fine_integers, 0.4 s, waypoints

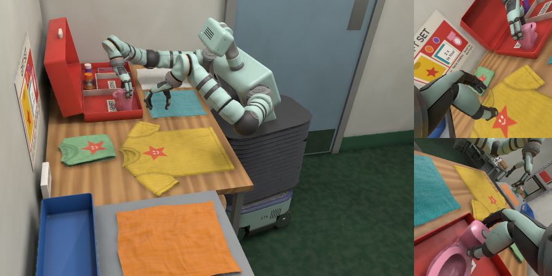R 660 -81 877, 0 -1 -100, -8 100 -1, 53, tips 13 7 105, 18 72 106, 3 74 105. L 619 205 953, 0 0 -100, -90 43 0, 45, tips 13 -11 105, 18 -68 105, 4 -69 105. Base. Camera 1082 1424 1671, -41 -73 -55, -89 44 7
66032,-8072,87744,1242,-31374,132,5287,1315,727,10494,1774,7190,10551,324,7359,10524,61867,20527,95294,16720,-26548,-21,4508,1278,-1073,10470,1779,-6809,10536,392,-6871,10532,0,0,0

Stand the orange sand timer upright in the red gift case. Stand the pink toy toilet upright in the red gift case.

66076,-8053,87385,1238,-31373,134,4963,1242,946,10499,1773,6854,10552,327,6889,10533,61855,20533,95308,16721,-26549,-17,4525,1270,-1023,10391,1782,-6788,10535,392,-6852,10529,-3,1,-2
